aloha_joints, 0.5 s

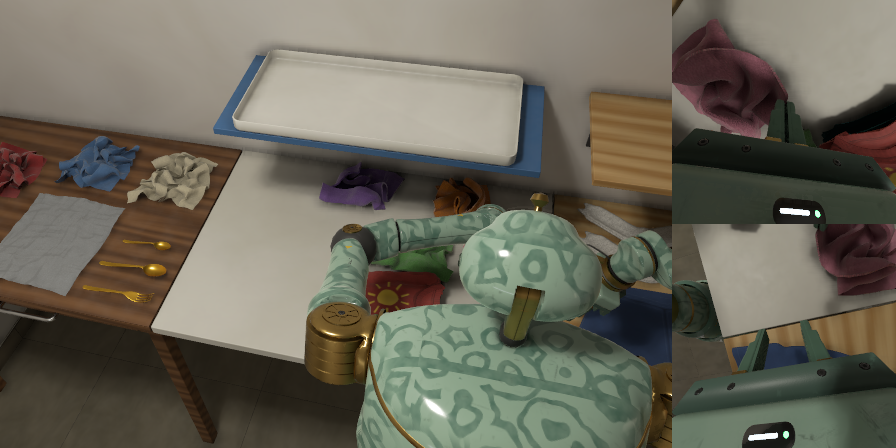R joints 72 56 -74 121 -117 83 -53, 411 -157 135, 1 42 -91, 100 -1 1, 45. L joints 74 14 -83 83 92 -101 -35, 511 21 50, 13 -4 -99, -70 70 -12, 2. Torso joints 318. Base. Camera -400 95 1217, 64 19 -74, 24 -97 -4
[1.290, 0.239, -1.441, 1.454, 1.608, -1.762, -0.606, 0.02, 1.263, 0.983, -1.293, 2.108, -2.046, 1.451, -0.930, 0.41, 0.318, 0.000, 0.000, 0.000]

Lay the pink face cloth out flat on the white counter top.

[1.396, 0.269, -1.484, 1.678, 1.704, -1.895, -0.347, 0.00, 1.102, 1.134, -1.142, 2.087, -1.691, 1.218, -1.148, 0.45, 0.318, 0.000, 0.000, 0.000]
